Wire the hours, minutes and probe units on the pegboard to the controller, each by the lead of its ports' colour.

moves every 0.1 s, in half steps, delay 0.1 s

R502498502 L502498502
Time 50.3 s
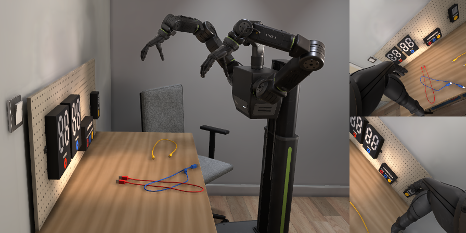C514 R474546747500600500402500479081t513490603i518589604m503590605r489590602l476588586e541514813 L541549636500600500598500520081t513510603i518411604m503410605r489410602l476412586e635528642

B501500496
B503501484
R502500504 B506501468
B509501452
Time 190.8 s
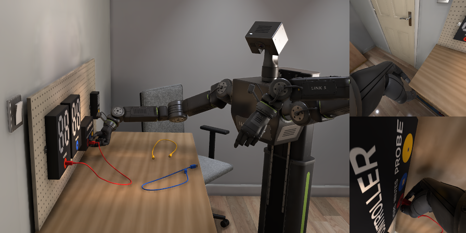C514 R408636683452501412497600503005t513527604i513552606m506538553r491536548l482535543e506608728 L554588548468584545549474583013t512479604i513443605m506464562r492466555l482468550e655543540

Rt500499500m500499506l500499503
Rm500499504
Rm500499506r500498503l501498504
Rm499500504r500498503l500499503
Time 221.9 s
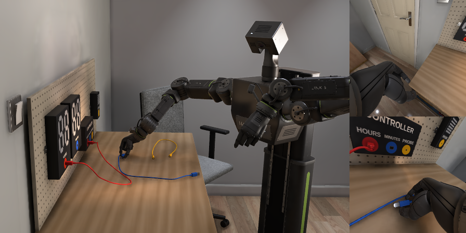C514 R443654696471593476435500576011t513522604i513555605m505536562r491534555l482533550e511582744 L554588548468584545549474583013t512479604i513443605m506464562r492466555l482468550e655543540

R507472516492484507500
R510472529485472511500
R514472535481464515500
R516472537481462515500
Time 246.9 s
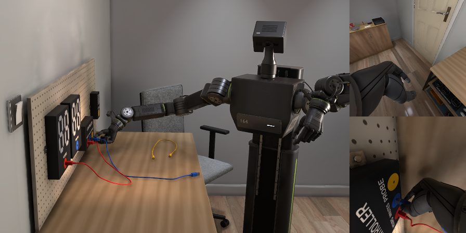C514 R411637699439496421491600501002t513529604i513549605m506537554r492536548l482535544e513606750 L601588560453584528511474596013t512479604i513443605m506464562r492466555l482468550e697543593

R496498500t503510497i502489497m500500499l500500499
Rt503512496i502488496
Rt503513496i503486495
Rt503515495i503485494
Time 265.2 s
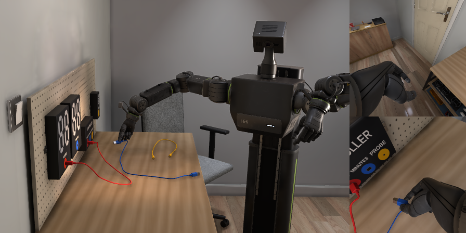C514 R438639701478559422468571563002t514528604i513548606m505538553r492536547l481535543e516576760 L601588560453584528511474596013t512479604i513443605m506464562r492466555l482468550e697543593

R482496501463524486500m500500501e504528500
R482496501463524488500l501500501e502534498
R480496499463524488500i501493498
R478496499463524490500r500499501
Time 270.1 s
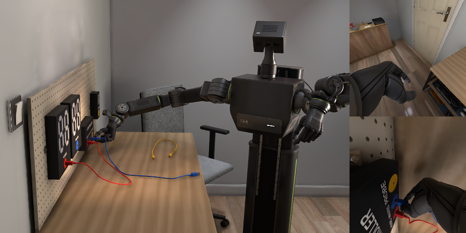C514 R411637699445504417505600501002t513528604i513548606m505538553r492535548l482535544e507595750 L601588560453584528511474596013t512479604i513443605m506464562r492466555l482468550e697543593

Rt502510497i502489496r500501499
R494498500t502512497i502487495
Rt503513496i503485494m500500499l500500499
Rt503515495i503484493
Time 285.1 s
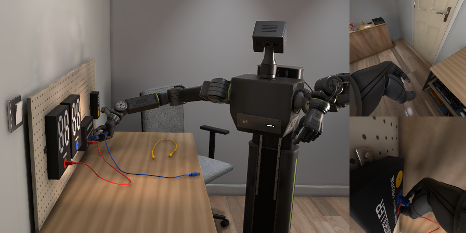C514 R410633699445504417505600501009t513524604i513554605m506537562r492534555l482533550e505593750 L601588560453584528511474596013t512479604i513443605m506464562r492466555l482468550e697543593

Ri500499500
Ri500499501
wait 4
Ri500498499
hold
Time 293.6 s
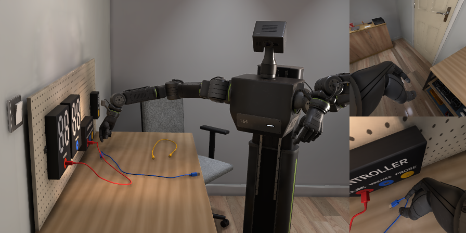C514 R419638706510565425439563547013t513521604i513557605m506537562r492534555l482533550e502585749 L601588560453584528511474596013t512479604i513443605m506464562r492466555l482468550e697542593

R504506496512466531500
R504506498510466531500
R502506498510466533500
R502506496508466533500
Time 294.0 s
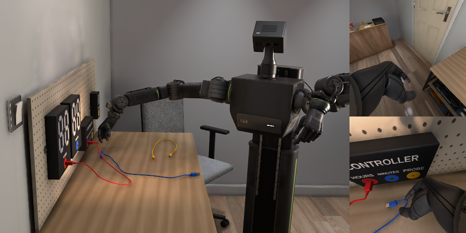C514 R419640705512575434418545535013t513521604i513557605m506537562r492534555l482533550e504586751 L601588560453584528511474596013t512479604i513443605m506464562r492466555l482468550e697543593

R502508496506466532500
R502508496504466532500
R502510496504466534500
R502512498502466534500
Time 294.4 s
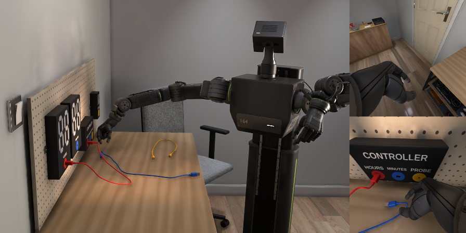C514 R419642705510580440405526518013t513521604i513557605m506537562r492534555l482533550e507588753 L601588560453584528511474596013t512479604i513443605m506464562r492466555l482468550e697542593

R500512498500470532500
R500512498498474528500
R498512496497480522500
R498510496497484514500
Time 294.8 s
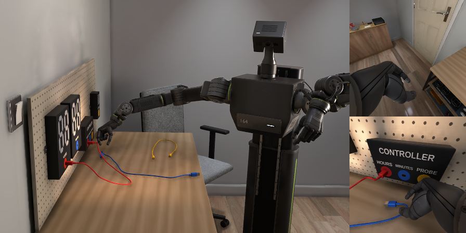C514 R419644704506581442400507500013t513521604i513557605m506537562r492534555l482533550e510594753 L601588560453584528511474596013t512479604i513443605m506464562r492466555l482468550e697543593

R498510498
R498510498500496504500
R500508500
R500504498
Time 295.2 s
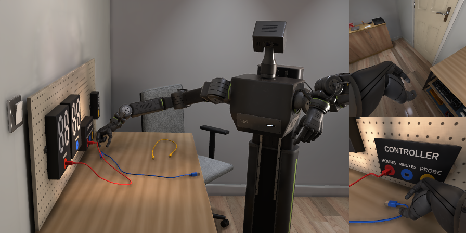C514 R418646704505581442400501492013t513521604i513557605m506537562r492534555l482533550e510598752 L601588560453584528511474596013t512479604i513443605m506464562r492466555l482468550e697543593

hold
hold
hold
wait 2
R500500496502492496500t500499500i500502500
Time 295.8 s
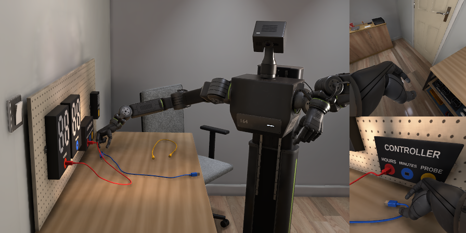C514 R418647703504581442400500493013t513521604i513557605m506537562r492534555l482533550e510598751 L601588560453584528511474596013t512479604i513443605m506464562r492466555l482468550e697543593

R499502490506482492500
R495506482511474491500
R494512474513470489500
R494518468511476491500
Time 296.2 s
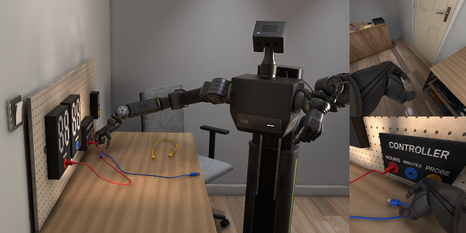C514 R418648701514583446402505482015t513521604i513559605m506537562r492534555l482533550e506598749 L601588560453584528511474596013t512479604i513443605m506464562r492466555l482468550e697543593

R496522468506484494500
R498524474
R501522480
R501518488
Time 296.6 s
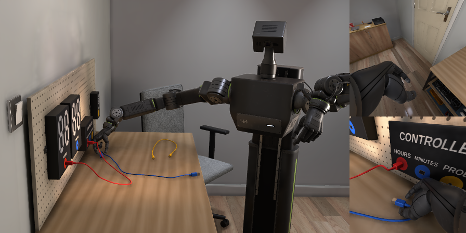C514 R417652696522584451404509473015t513521604i513559605m506537562r492534555l482533550e500597744 L601588559453584528511474596013t512479604i513443605m506464562r492466555l482468550e697543593

R502514492
hold
R502504498
R502500500
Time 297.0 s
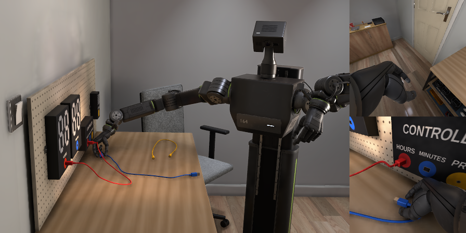C514 R417655695522584451404509473015t513521604i513559605m506537562r492534555l482533550e499598742 L601588559453584528511474596013t512479604i513443605m506464562r492466555l482468550e697543593

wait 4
Rt500505500i500496500
hold
Rt500505500i500496500
R502496500t500504500i500496500
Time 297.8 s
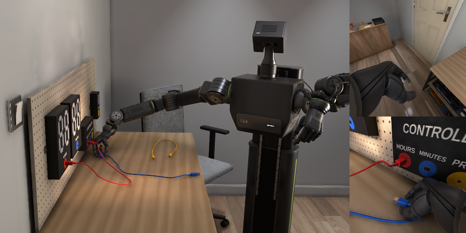C514 R417655695521584451404509473010t513524604i513556605m506537562r492534555l482533550e499598742 L601588560453584528511474596013t512479604i513443605m506464562r492466555l482468550e697543593

Rt500504500i500496500
Rt500504500i500496500
Rt500501500i500498500
R502498502t500506498i501494498m500500499l500500499
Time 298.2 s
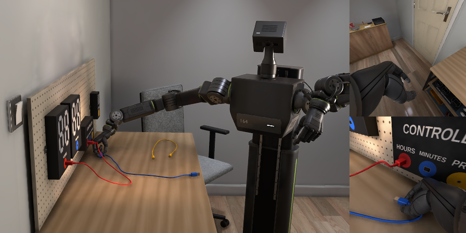C514 R417655695521584451404509473005t513527605i513553606m506537562r492534555l482533550e499598742 L601588560453584528511474596013t512479604i513443605m506464562r492466555l482468550e697543593

Rt501512496i502488496m500500497r500500498l500500498
Rt502516494i503484494l501500498
Rm500500497r500500497l501500498
Rt502516494m500500497l501501498
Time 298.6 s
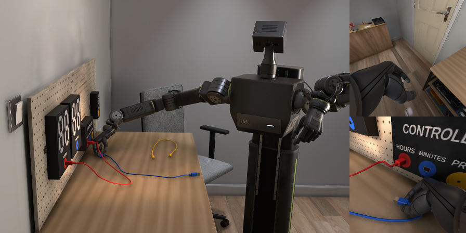C514 R417655695521584451404509473003t513528604i513551605m506537561r492534554l482533549e499598742 L601588560453584528511474596013t512479604i513443605m506464562r492466555l482468550e697543593

Rr500500498
Rt502515495m500500497r500500498l500500498
R504496500r500500498l500500498
R506490500
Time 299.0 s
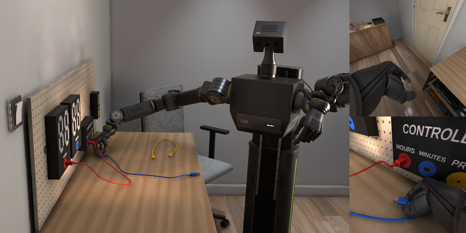C514 R417655695521584451404509473003t513529604i514551605m506537557r492534551l483534547e499598742 L601588560453584528511474596013t512479604i513443605m506464562r492466555l482468550e697543593

R512482501m500500498r500500498l500500498
R518472501
R524462501e521496523
R528452502m500501498r499501498l500501499
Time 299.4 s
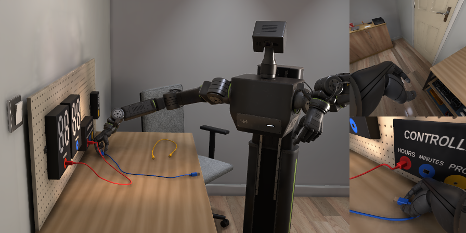C514 R419653695521584451404509473003t513529604i514551605m506537555r492534549l482534544e501597744 L601588559453584528511474596013t512479604i513443605m506464562r492466555l482468550e697543593

R530448502
R530448502
R526456502
R522466501
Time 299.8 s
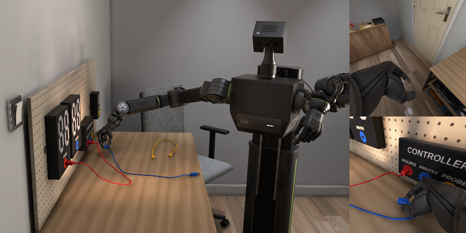C514 R424643695521585451404509474003t513529604i514551605m506538553r491535547l482535543e505595749 L601588560453584528511474596013t512479604i513443605m506464562r492466555l482468550e697543593

R516476501
R510484501
hold
hold
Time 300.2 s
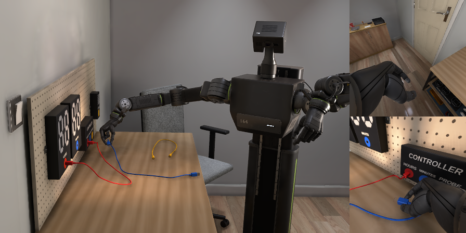C514 R426640695521585451404509473003t513529604i514551605m506538553r491535547l482535543e508594752 L601588560453584528511474596013t512479604i513443605m506464562r492466555l482468550e697543593

Rt503515494r500501499l500501499
R502498500
hold
hold
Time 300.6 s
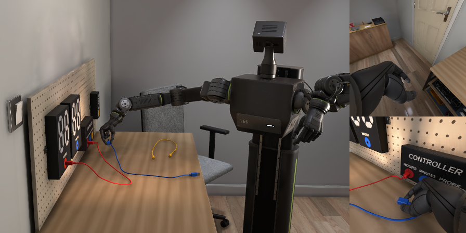C514 R426639695521584451404509473003t513529604i514551605m506538553r491535547l482535543e508594752 L601588560453584528511474596013t512479604i513443605m506464562r492466555l482468550e697543593

B497503502
B488510510
B475519520
B463527529
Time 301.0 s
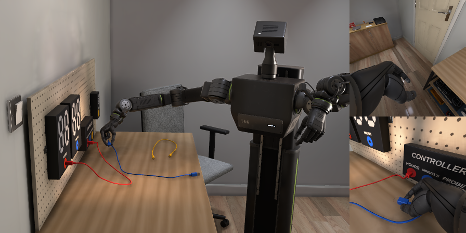C514 R427640694522584451404509472003t513529604i514551605m506538553r491536547l482536542e509594751 L603589560453584528510474596013t512479604i513443605m506464562r492466555l482468550e700543594

B457532533
B456533533
B462529530
B471522523
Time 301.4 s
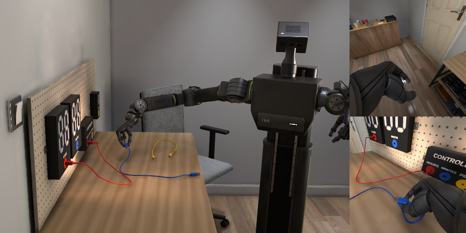C514 R448639686526584453407508464003t513529604i514551605m506538553r491536547l482536542e523594751 L635588569450583523502474597013t512479604i513443605m506464562r492466555l482468550e727543611

B485512513
hold
Rt504515495r500501500
hold
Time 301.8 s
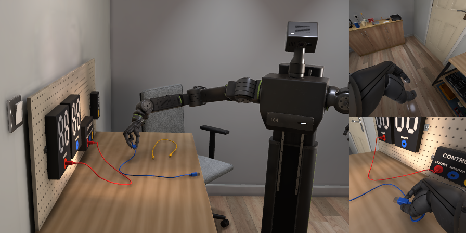C514 R457639683528584454409508460003t513529604i514551605m506538553r491536547l482536542e529594750 L649588574449584521497474597013t512479604i513443605m506464562r492466555l482468550e739542620

hold
hold
hold
hold
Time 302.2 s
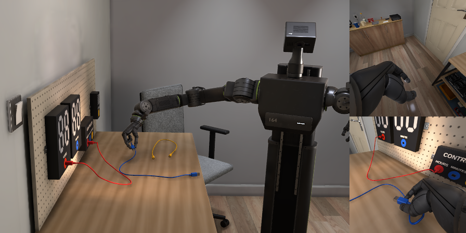C514 R456639682528584454409509460003t515529604i514551605m506538553r492536547l482536542e528594750 L648588573449584521497474597013t512479604i513443605m506464562r492466555l482468550e738543620

hold
R500490502498508500500
R502480504498518500500t501515494
R502474506498530502500
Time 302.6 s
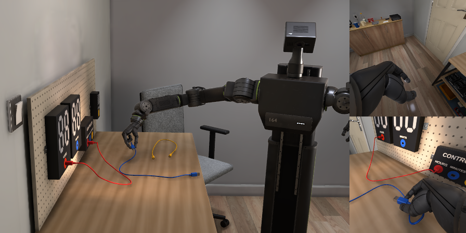C514 R456639682527584453408509462003t515529604i514551605m506538553r492536547l482536542e529594750 L648588573450584521497474596013t512479604i513443605m506464562r492466555l482468550e738543620

R500472508496538502500
R495476512496544502500
R493478512494546504500
R491482511494546504500e515492515
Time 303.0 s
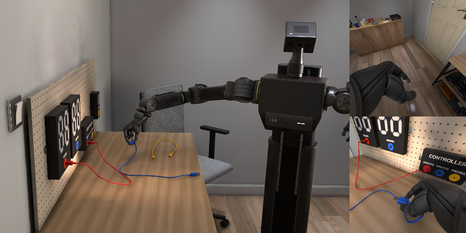C514 R455635684515583447402508484003t515529604i514551605m506538553r492536547l482536542e532591754 L648588573449584521497474597013t512479604i513443605m506464562r492466555l482468550e738543620

R491486511494546504500e513500511
R489490513496546504500e512510507
R489492513496546504500
R487494513496546504500
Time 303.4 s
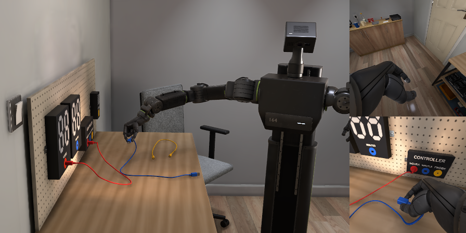C514 R452633685500582443400506508003t515529604i514551605m506538553r492536547l482536542e534590756 L648588573449584521497474597013t512479604i513443605m506464562r492466555l482468550e738543620

R487494513496546504500
R485496513498546504500
R485496513498546506500
R483498513498546506500
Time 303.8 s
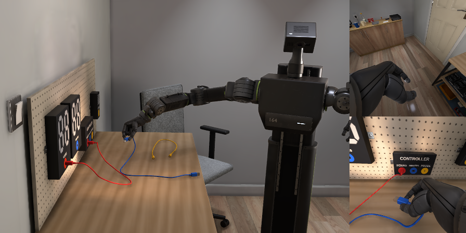C514 R449632688481581444407504538003t515529604i514551605m506538553r492536547l482536542e535593756 L648588573449584521497474597013t512479604i513443605m506464562r492466555l482468550e738543620

R481500511498546506500e485522479
R479500511498546506500
R479500513498546506500t501514495i502484494
R479500513500546506500
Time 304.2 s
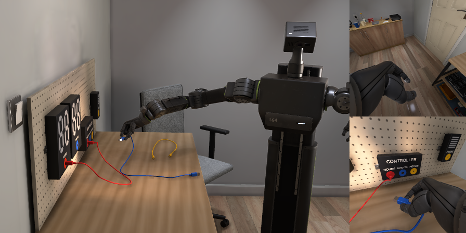C514 R445632690463579451421502561003t515529604i514551605m506538553r492536547l482536542e533597753 L648588573449584521497474597013t512479604i513443605m506464562r492466555l482468550e738543620

R477502513500546504500e464488470
R475504511500546504500e456474465
R473504512500546504500e450460461
R469504510500546506500e449450457
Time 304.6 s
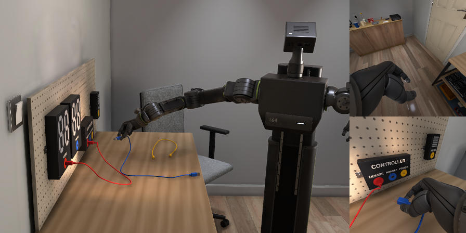C514 R441632692451578461438500579003t514529604i514551605m506538553r492536547l482536542e527596748 L648588573449584521497474597013t512479604i513443605m506464562r492466555l482468550e738543620

R467504512502546506500e445448447
R465506512502546506500e444442438
R461504512502546506500e444442428
R455506509502546504500e445444414
